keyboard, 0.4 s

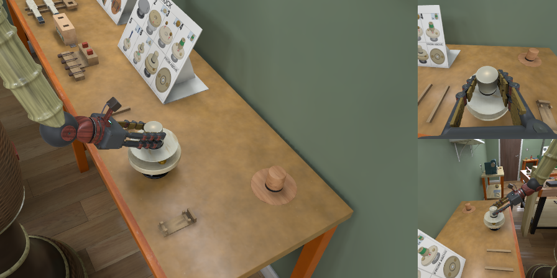R -119 794 791, 65 54 53, 63 -1 -77, 52. Camera 1790, 4 71 70, 100 -5 0

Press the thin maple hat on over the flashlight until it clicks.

> f1 z16
